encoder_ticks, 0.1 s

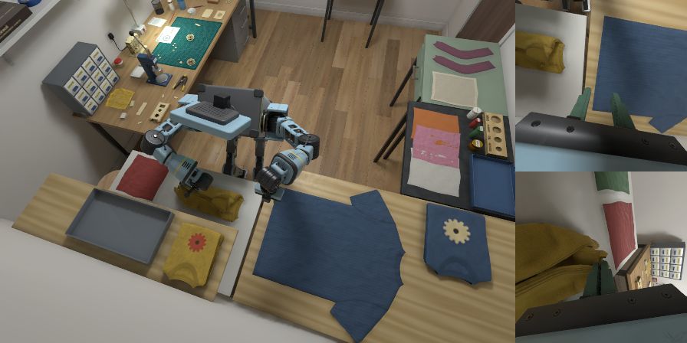R joints 152 14 -124 102 106 -112 82, 468 -214 110, -10 -77 -62, -10 -62 78, 4. L joints 160 36 -96 68 112 -114 -157, 562 292 330, 0 0 -100, 20 98 0, 36. Torso joints 285. Base. Camera 948 386 1382, -43 -15 -89, -18 98 -7
3779,2208,641,3204,3256,773,2984,4,3868,2461,952,2819,3318,748,258,36,285,0,0,2048

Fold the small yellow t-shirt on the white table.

3778,2232,635,3208,3237,780,2967,6,3868,2461,952,2819,3318,748,258,36,285,0,0,2048
